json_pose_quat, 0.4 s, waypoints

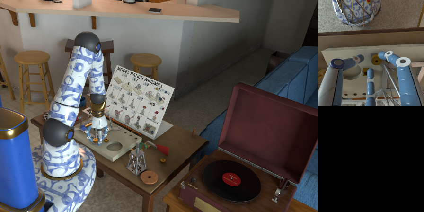R 392 50 61, -1 1 -100, 73 69 0, 41, tips 0 -27 146, 30 11 147, -22 12 146. Base. Camera -656 -641 1009, 81 30 -51, 39 -92 8
{"arm": {"position": [0.392, 0.050, 0.061], "rotation": [0.006, -0.396, -0.918, -0.001], "gripper": 0.041, "thumb": [0.000, -0.027, 0.146], "index": [0.030, 0.011, 0.147], "middle": [-0.022, 0.012, 0.146]}, "base": [0.000, 0.000, 0.000]}

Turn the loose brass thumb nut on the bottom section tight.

{"arm": {"position": [0.384, 0.069, 0.060], "rotation": [0.004, -0.397, -0.918, -0.003], "gripper": 0.038, "thumb": [0.000, -0.028, 0.146], "index": [0.020, 0.014, 0.146], "middle": [-0.024, 0.013, 0.146]}}
